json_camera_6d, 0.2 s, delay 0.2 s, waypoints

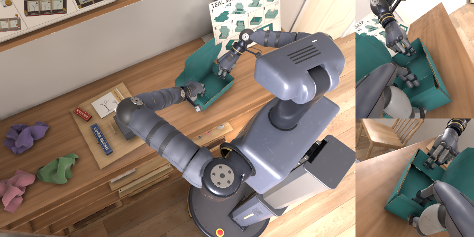R 242 -219 1365, -5 48 88, -76 55 -34, 3, tips 14 37 123, 24 55 125, 5 56 124, -10 43 56, -22 42 51. L 96 -102 1289, 13 32 94, -65 75 -17, 43, tips 15 -16 124, 24 -71 125, 6 -78 125, -10 -40 66, -21 -39 59. Base. Camera 1171, -1 -44 -90
{"right": {"position": [0.242, -0.219, 1.365], "rotation": [0.643, 0.688, -0.336, -0.764, 0.547, -0.343], "gripper": 0.003, "thumb": [0.014, 0.037, 0.123], "index": [0.024, 0.055, 0.125], "middle": [0.005, 0.056, 0.124], "ring": [-0.010, 0.043, 0.056], "little": [-0.022, 0.042, 0.051]}, "left": {"position": [0.096, -0.102, 1.289], "rotation": [0.753, 0.584, -0.303, -0.645, 0.745, -0.167], "gripper": 0.043, "thumb": [0.015, -0.016, 0.124], "index": [0.024, -0.071, 0.125], "middle": [0.006, -0.078, 0.125], "ring": [-0.010, -0.040, 0.066], "little": [-0.021, -0.039, 0.059]}, "base": [0.000, 0.000, 0.000]}

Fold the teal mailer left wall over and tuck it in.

{"right": {"position": [0.243, -0.214, 1.375], "rotation": [0.645, 0.680, -0.348, -0.763, 0.546, -0.346], "gripper": 0.000, "thumb": [0.018, 0.061, 0.112], "index": [0.020, 0.042, 0.119], "middle": [0.005, 0.044, 0.118], "ring": [-0.010, 0.042, 0.057], "little": [-0.022, 0.042, 0.051]}, "left": {"position": [0.094, -0.099, 1.297], "rotation": [0.753, 0.582, -0.307, -0.653, 0.717, -0.242], "gripper": 0.018, "thumb": [0.015, -0.027, 0.123], "index": [0.023, -0.067, 0.125], "middle": [0.006, -0.070, 0.125], "ring": [-0.010, -0.041, 0.063], "little": [-0.021, -0.039, 0.058]}, "base": [0.000, 0.000, 0.000]}
